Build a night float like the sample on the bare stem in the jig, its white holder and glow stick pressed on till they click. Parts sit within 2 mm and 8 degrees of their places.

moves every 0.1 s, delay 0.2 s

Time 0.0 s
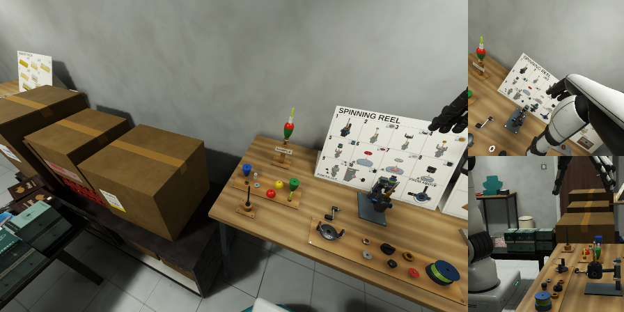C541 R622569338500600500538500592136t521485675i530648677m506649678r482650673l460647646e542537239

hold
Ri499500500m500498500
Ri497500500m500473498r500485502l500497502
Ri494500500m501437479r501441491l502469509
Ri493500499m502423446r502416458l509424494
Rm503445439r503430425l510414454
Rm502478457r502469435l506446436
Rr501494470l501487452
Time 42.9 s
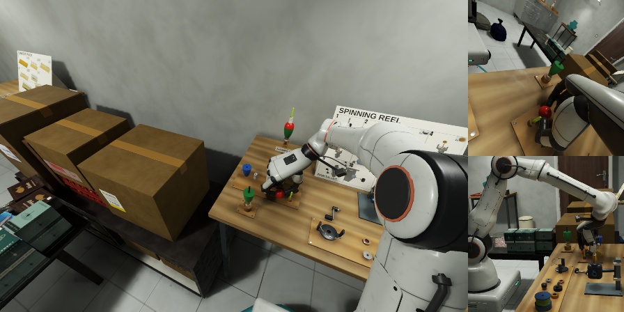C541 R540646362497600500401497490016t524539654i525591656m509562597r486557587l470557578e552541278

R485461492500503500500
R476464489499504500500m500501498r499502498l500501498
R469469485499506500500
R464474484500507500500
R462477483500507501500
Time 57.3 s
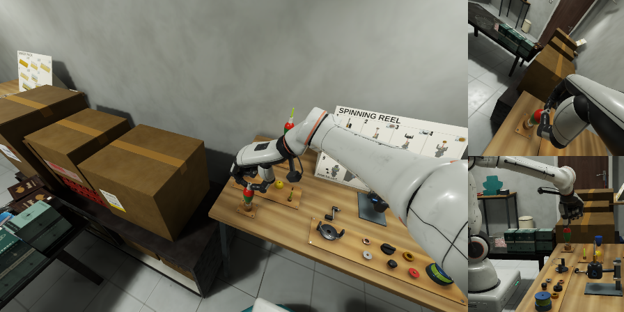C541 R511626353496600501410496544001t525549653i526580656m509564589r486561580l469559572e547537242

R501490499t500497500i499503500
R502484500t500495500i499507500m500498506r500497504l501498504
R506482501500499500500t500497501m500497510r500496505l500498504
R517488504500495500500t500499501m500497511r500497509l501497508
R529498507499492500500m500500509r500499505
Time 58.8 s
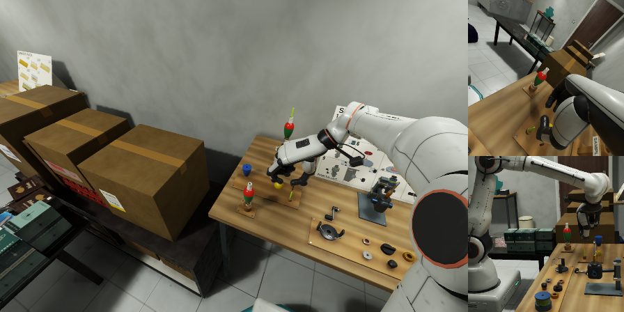C541 R546630360495600496401495515010t524545654i525589656m509562605r486557593l470556584e553538270

R504507500500499499500
hold
hold
hold
R500502494t500501500i500499500
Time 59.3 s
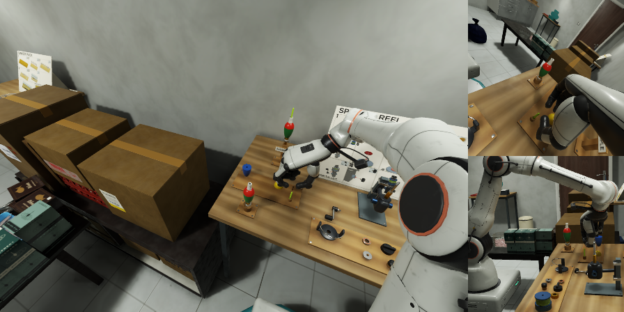C541 R550635361495600495401496512010t524545654i525589656m509562605r486557593l470556584e554539272

R501505490t501505499i501495498m500500498r500500498l500500498
R501509492t500501500i500499500m500501500r500500501l500499500
R501513497t501506498i501494498m500500498r500500498l500500498
R500516499t500499501i500500501m500500502r500500501l500500501
R500515499t500501500i500497499m500500501r499500500l501500500
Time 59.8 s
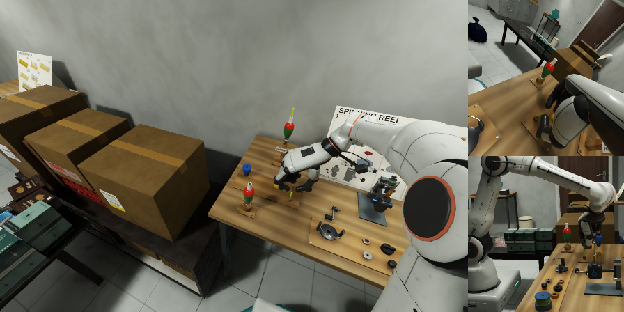C541 R550638358496600495401496512006t525547654i525587656m509562604r486557593l470555584e554539272

R500512499t499498501i499502501m500500502r500500502l501500502
R500508499r500500501
R500504499i500501501l500500501
R500502499
hold
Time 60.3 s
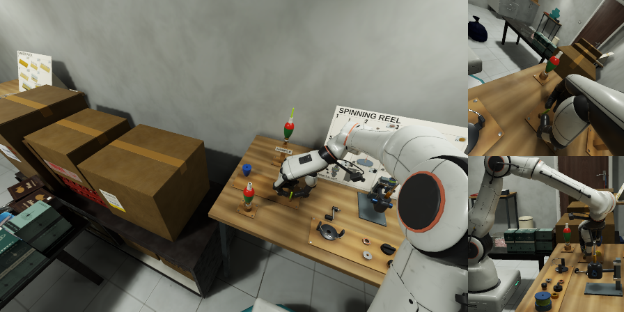C541 R550645358496600494401496512005t524548654i525587656m509561605r486557594l470555585e555540274

hold
hold
Rt500505501i500495500
hold
Ri500495500
Rt500503500i501495500
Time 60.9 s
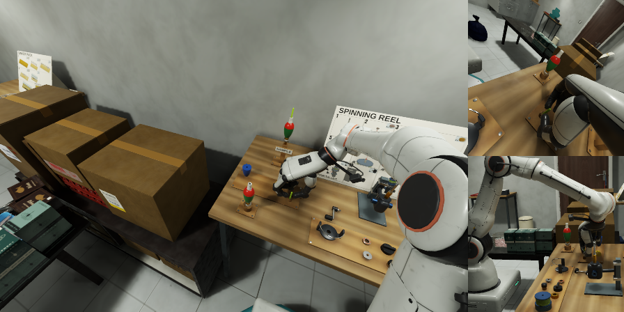C541 R550646358496600495401496512000t524551655i525583657m509561605r486557594l470555585e555540274

Rt500503500i501495500
Rt500503500i501494500
Rt500504500i500494500
Rt500502498i500497498m500500499r500500499l500500499
Rt501505496i501495496m500500496r500500496l501500496
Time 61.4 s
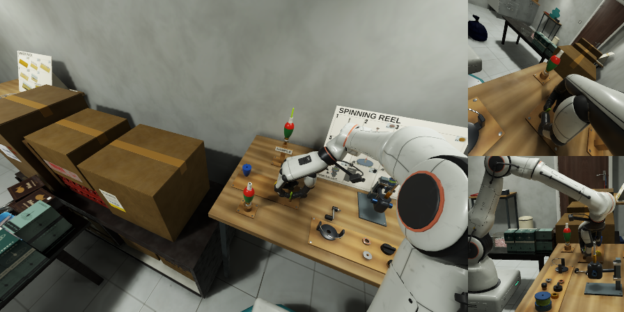C541 R550646358496600495401496512000t524554656i526578658m509561605r486557594l470555585e555540274

Rt502508495i502492494m500499495
R501498499m500500495r500500496l501501496
R501494499t501509496m500500495r500500496l501501496
R500488499m500500495r500500496
R500482499m500500496r500501496l501501497
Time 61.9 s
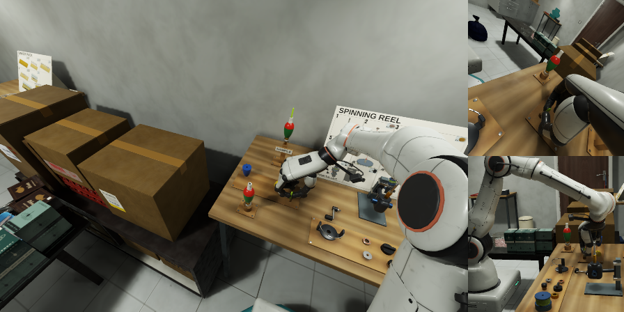C541 R550645358496600495401496512000t524555654i527577656m509561599r486557588l470556579e555540273

R495477498m500500496r500501496l500501497
R488471496m500500496r499501496l500501497
R478468494m500500496r499501496l500501497
R468468492
R460469491500499500500m500502498r500502498l500501498
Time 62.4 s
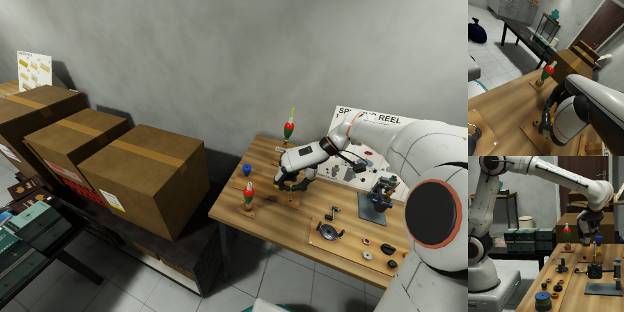C541 R545632357496600495401497512000t524555654i527577656m509561592r486558582l470558574e551537267

R459470490
R459469490
R460469490t502508497m500501499r499502499
R463472491
R467476492
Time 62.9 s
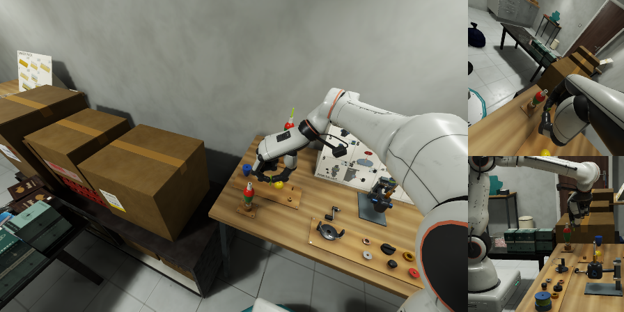C541 R523615353497600495401498511000t524555654i527577656m509563590r486560580l469559573e545534256

R474485493
R481495495
R489501497
hold
hold
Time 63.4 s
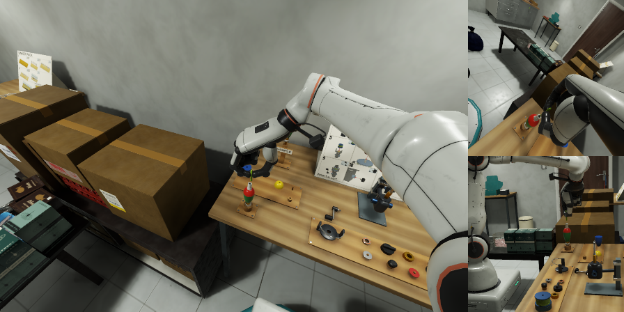C541 R511614352497600495400497508000t524555654i527577656m509564589r485561580l469559572e547538255

hold
hold
R501500499500500501500
R502503500499500503500
R503504500499500504500
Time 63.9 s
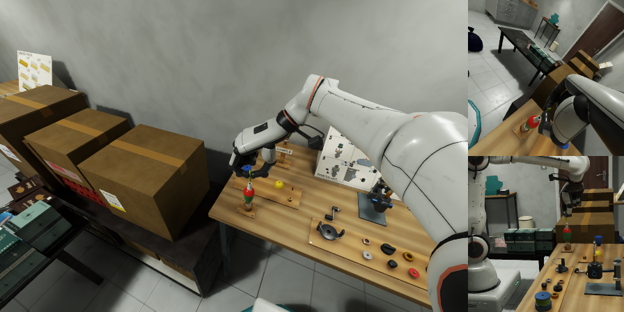C541 R511614352496600495400496508000t524555654i527577656m509564589r485561580l469559572e547538255

R503505500
R501504499500500501500
R500504499
R501503500
R501503500
